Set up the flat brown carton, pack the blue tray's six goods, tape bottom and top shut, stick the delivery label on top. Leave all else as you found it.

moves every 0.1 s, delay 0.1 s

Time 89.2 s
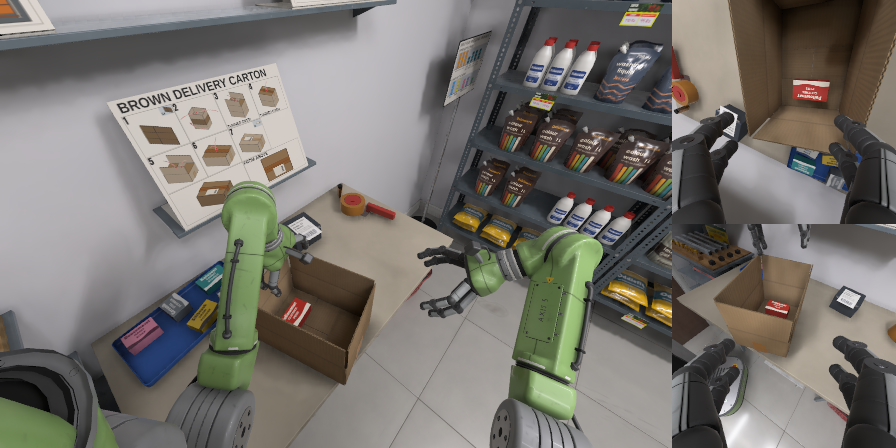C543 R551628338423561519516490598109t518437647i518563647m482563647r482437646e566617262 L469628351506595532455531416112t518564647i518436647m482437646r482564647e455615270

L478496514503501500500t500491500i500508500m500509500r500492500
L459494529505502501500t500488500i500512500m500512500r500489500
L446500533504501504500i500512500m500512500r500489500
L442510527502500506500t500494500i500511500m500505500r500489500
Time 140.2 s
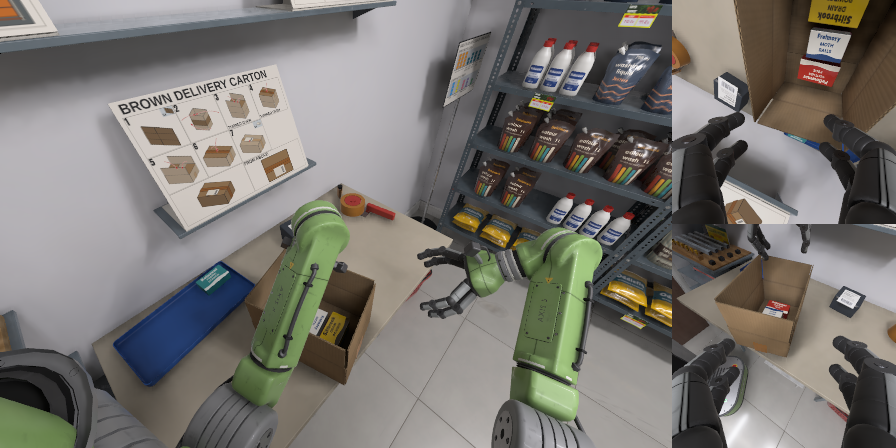C543 R551629339423561519516490598109t518437647i518563647m482563647r482437646e565616262 L470626356466583545464532412088t518552647i518448646m482448647r482552647e463619273

L443506536496496516500
L441513531492501512500
L440519526490504508500
L440525520491504504500
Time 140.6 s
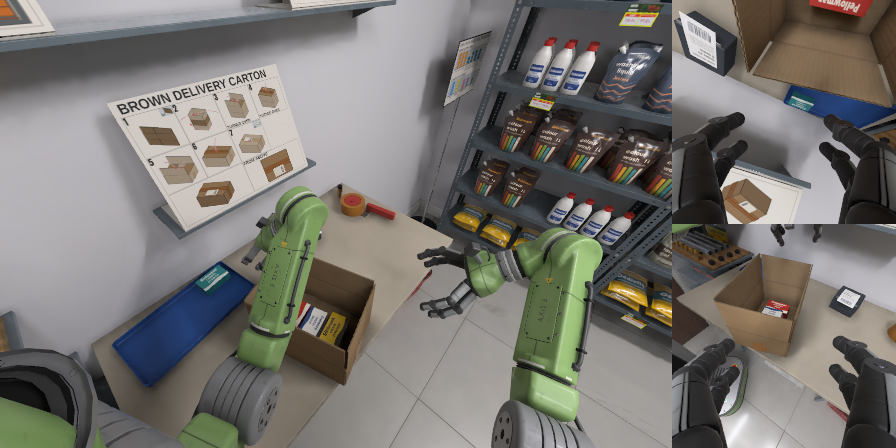C543 R551629338423561519516490598109t518437647i518563647m482563647r482437646e565616261 L447629370449577538462519409088t518552647i518448646m482448647r482552647e460620283

L441530515492504502500
L443536512494503502500
L446542511496504502500
L452547511497506503500
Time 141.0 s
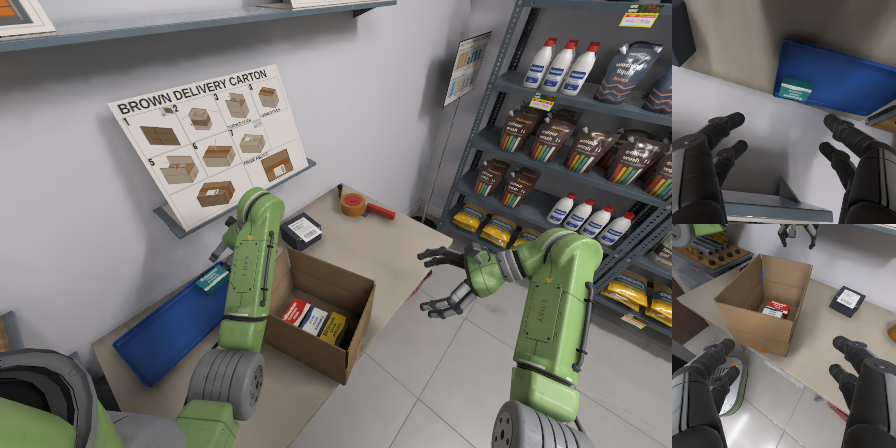C543 R551628338423561519516490598109t518437647i518563647m482563647r482437646e565616262 L423642377448579531458507410088t518552647i518448646m482448647r482552647e452624286

L456551511497509504500
L460555508498511504500
L464553504499512503500
L478535500500509502500
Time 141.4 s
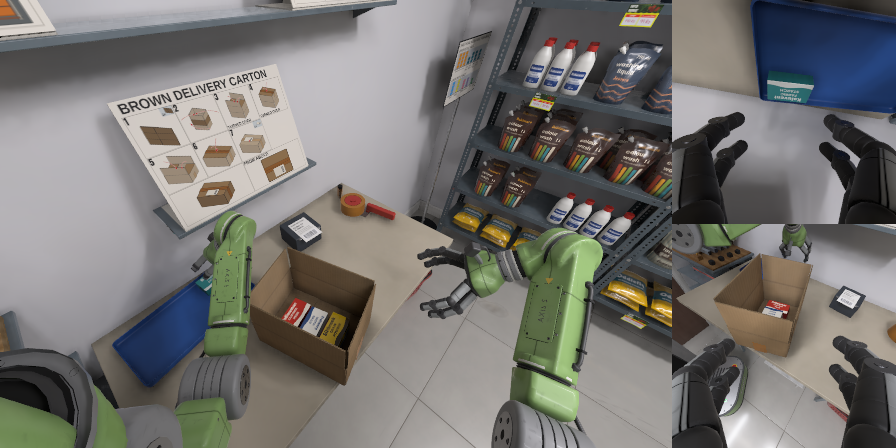C543 R551629338423561519516490598109t518437647i518563647m482563647r482437646e565616261 L405663381448578534446501416088t518552647i518448646m482448647r482552647e447630284

L491514498
hold
L501500499
L500502500t500502500i500498500m500498499r500503499
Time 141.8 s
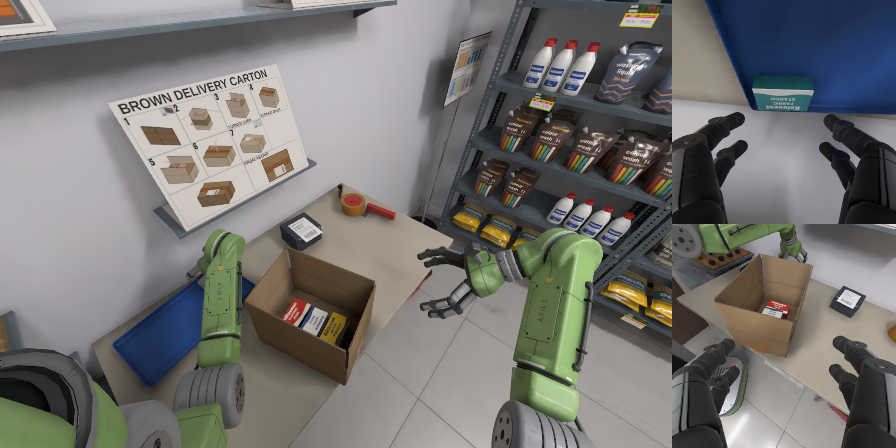C543 R551628338423561519516490598109t518437647i518563647m482563647r482437646e566616262 L402669382449578537442501419088t518552647i518448646m482448647r482552647e446632283

L493513503500501500500t500505500i500495500m500495499r500505499
L487525506499502501500m500495500
L486528507m500497500r500503500
L489524507500501500500
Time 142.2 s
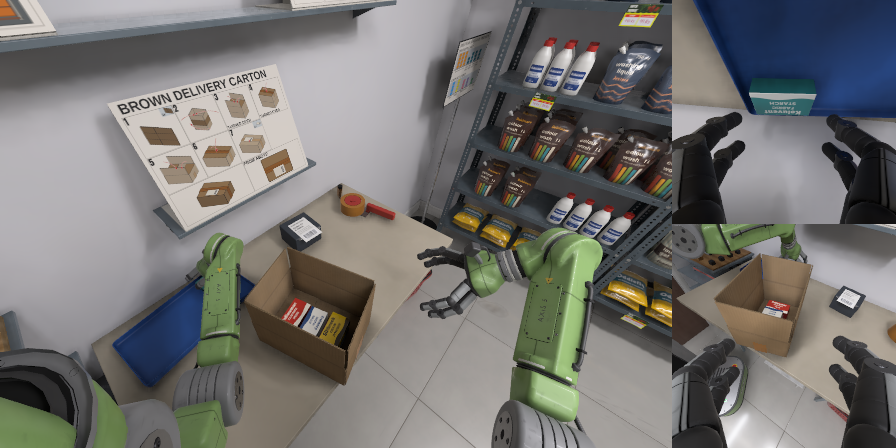C543 R551629338423561519516490598109t518437647i518563647m482563647r482437646e565616262 L398676384449578537440499420097t518556647i518444646m482444647r482556646e445633285

L491522505
L492520504
L496512502
hold
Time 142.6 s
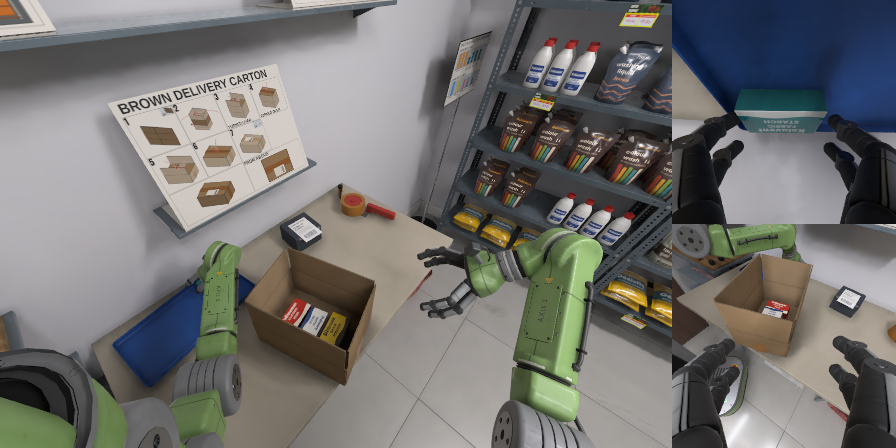C543 R551629338423561519516490598109t518437647i518563647m482563647r482437646e565615261 L394685387450578537440500420098t518557647i518443646m482443646r482557646e443633288

L500500498
hold
hold
hold
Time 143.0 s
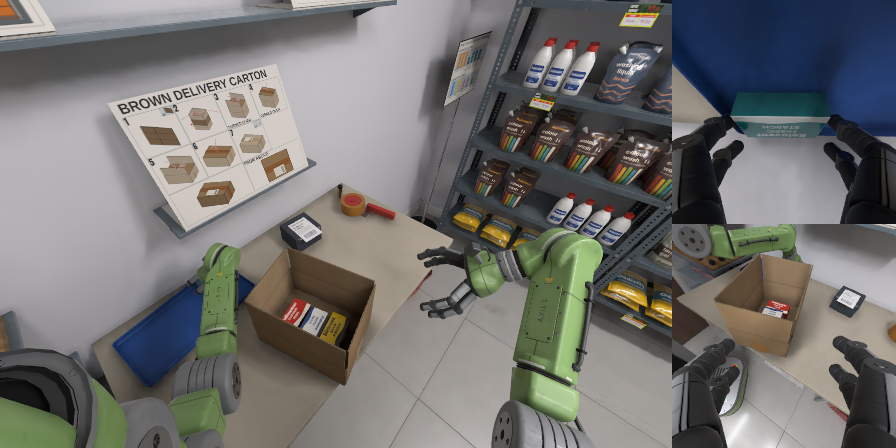C543 R551629338423561519516490598109t518437647i518563647m482563647r482437646e565616262 L394686387450578538440500420098t518557647i518443646m482443646r482557646e443633288

Lt500492500i500507500m500506500r500494500
Lt500486500i500512500m500512500r500488500
Li500501500m500512500r500488500
Lt500503500i500503501m500501500r500499500
Lt500495500i500520500m500512500r500488500
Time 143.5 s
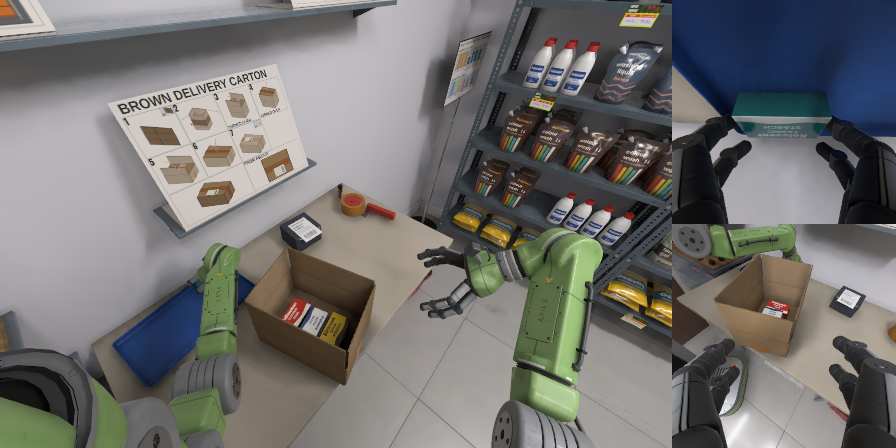C543 R551629338423561519516490598109t518437647i518563647m482563647r482437646e566616262 L394686387450578538440500420090t518549647i518444646m482454646r482546646e443633288

Lt500484499i500539497m500526497r500473497
Lt500471497i500544492m500538492r500462492
Lt500470497i500540493m500528493r500472493
Lt500465495i500544490m500518494r500482494
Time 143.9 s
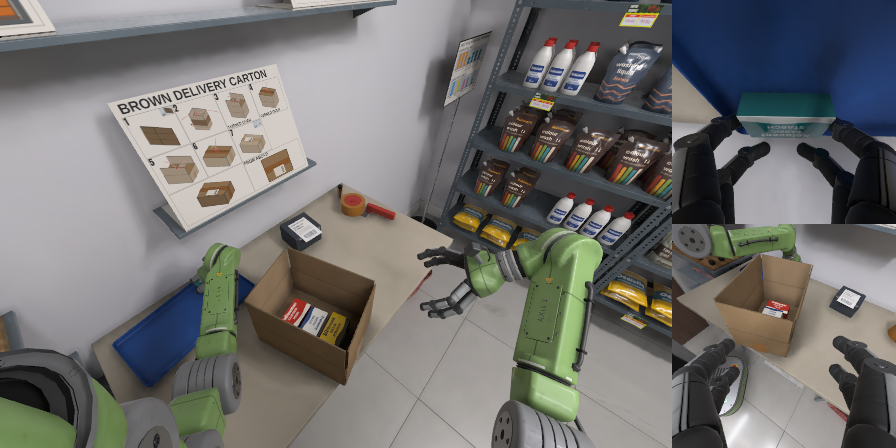C543 R551629338423561519516490598109t518437647i518563647m482563647r482437646e565616262 L394686387450578538440500420086t518552647i518451647m482486641r482514641e443633288

Lt500471497i500536494m500499501r500502501
Lt500478499i500528497m500487505r500513505
Lt500482499i500523498m500481506r500519506
Lt500485500i500519499m500482504r500517504
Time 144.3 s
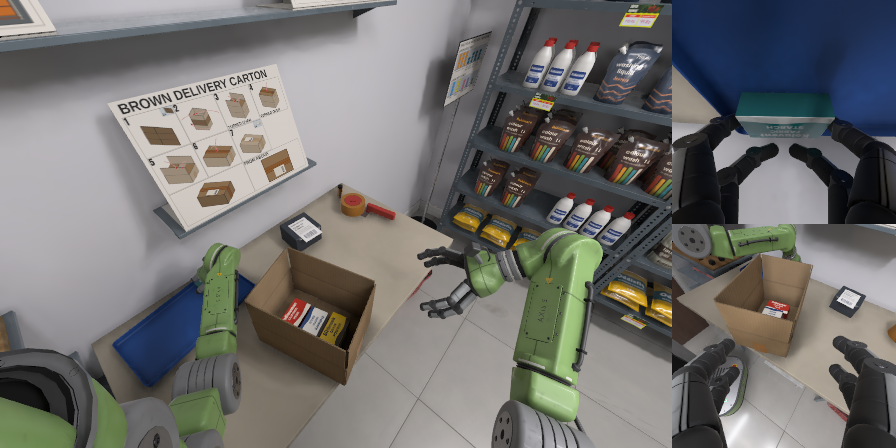C543 R551629338423561519516490598109t518437647i518563647m482563647r482437646e566616262 L394686387450578538440500420086t518551646i518449646m482480644r482520644e443633288

Lt500487500i500516500m500487502r500513502
L502493498t500488500i500516500m500491501r500509501
L505483495t500485500i500520499m500499500r500501500
L512472490502500501500t500481499i500527498m500508499r500493499
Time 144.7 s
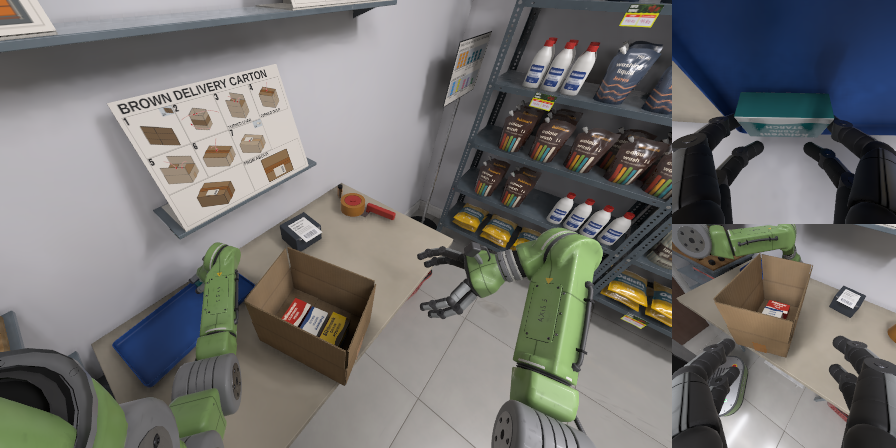C543 R551629338423561519516490598109t518437647i518563647m482563647r482437646e566615261 L395683386450578538440500420087t518551646i518448646m482467646r482533646e444633286

L521462484503500502500t500476498i500533496m500515497r500485497
L528454480504499502500i500534496
L532446481504498501500t500478499i500532497m500505499r500494499
L535444485502497499500t500481499i500528498m500496501r500504501
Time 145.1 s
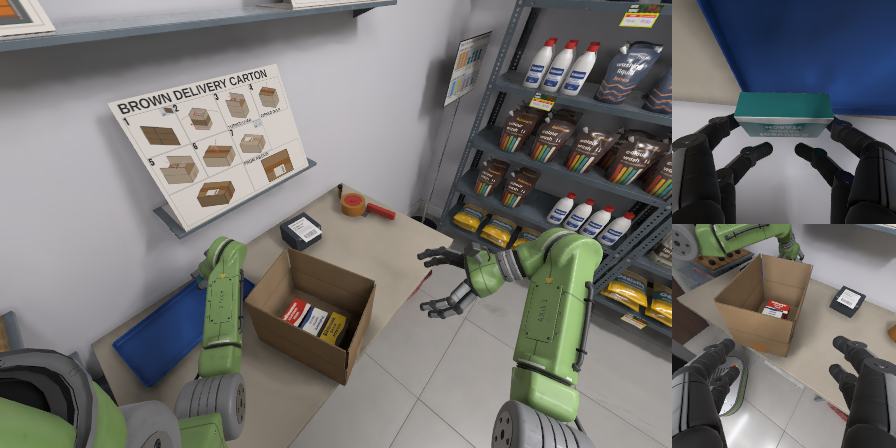C543 R551628338423561519516490598109t518437647i518563647m482563647r482437646e565615262 L405665379448575541441503420086t519550646i518448646m482481643r482519643e448633278

L537444492498497495500t500484500i500524499m500491502r500509502
L542452492494495493500t500487500i500520499m500489502r500511502
L550465485493493492500t500488500i500519499m500491501r500509501
L552475481495491498500t500487500i500520499m500496501r500505501
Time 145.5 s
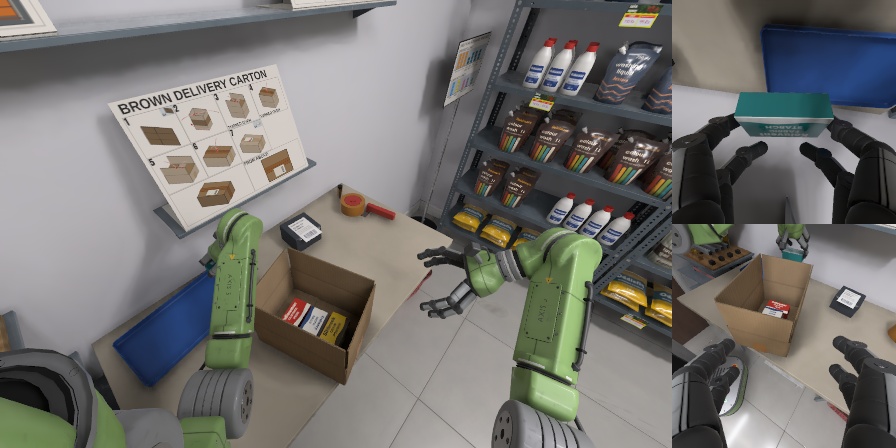C543 R551629338423561519516490598109t518437647i518563647m482563647r482437646e566615262 L423647374452581534446503416087t519551646i518448646m482470646r482530646e453626281

L547475481498488507500t500483499i500525498m500503499r500497499
L540466485501489512500t500479499i500530497m500509498r500491498
L535454489504493512500i500531497m500510498r500490498
L537455486505497506500m500506499r500494499
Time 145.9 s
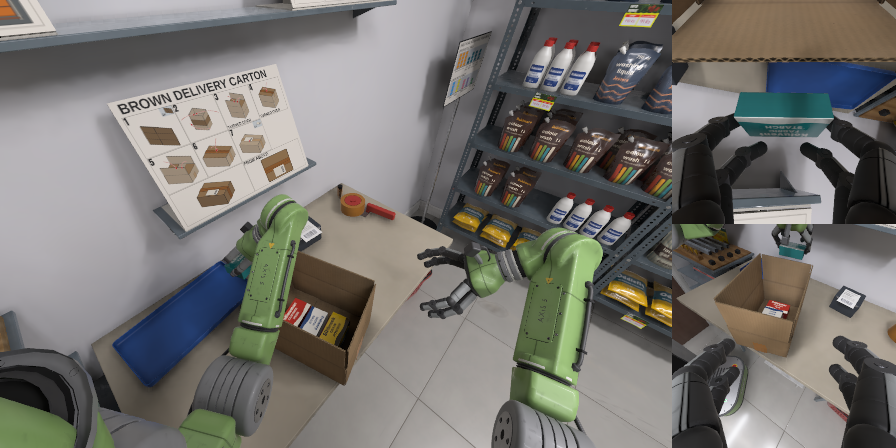C543 R551629338423561519516490598109t518437647i518563647m482563647r482437646e565615262 L440633368438573528457499410086t519550646i518448646m482476644r482524644e461620283

L545469476506500498500t500481499i500529497m500501500r500499500
L551488467505501493500t500483499i500526498m500496501r500504501e511494480
Re500501501 L552502462503500493500t500485500i500523499m500493502r500507502e507492474
L541507468501500495500t500486500i500521499m500492502r500508502
